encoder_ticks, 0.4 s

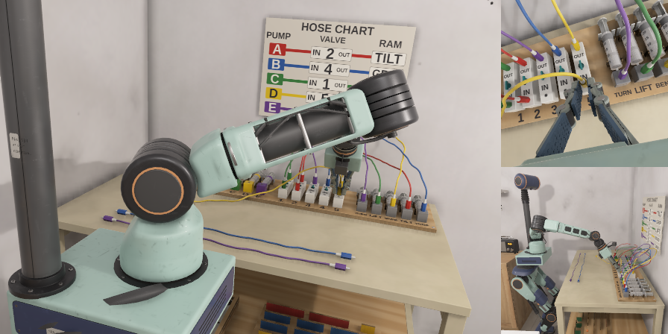R joints -110 -68 -108 93 -81 39 24, 673 -242 878, 58 1 -81, 0 -100 -1, 13. Torso joints 297. Camera -521 -281 1295, 92 24 -31, 28 -96 7
793,1278,818,3101,1122,2488,2323,13,297

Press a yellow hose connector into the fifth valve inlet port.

788,1267,802,3102,1105,2473,2333,0,297
